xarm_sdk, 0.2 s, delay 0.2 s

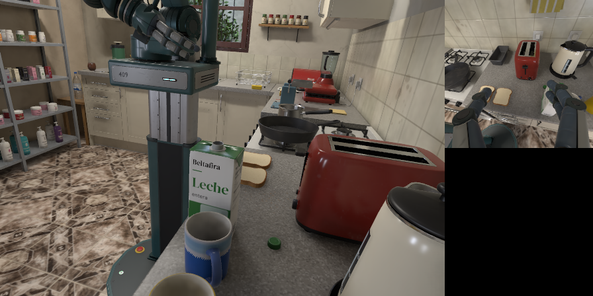R 306 241 363, -20 86 -47, 98 21 -3, 84, tips 0 -49 123, 10 49 124, -10 49 124. Camera 865 476 376, -90 -24 -37, -28 96 6
arm.set_servo_cartesian([306.5, 240.9, 362.8, -176.9, -62.0, 99.2])
arm.set_gripper_position(671)
arm.move_thumb(0.0, -49.4, 123.1)
arm.move_index(9.7, 48.6, 124.0)
arm.move_middle(-9.7, 48.6, 124.0)

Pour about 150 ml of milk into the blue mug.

arm.set_servo_cartesian([360.0, 235.3, 293.1, -178.7, -61.7, 92.8])
arm.set_gripper_position(610)
arm.move_thumb(0.0, -48.8, 122.4)
arm.move_index(9.7, 47.4, 123.4)
arm.move_middle(-9.7, 47.4, 123.4)
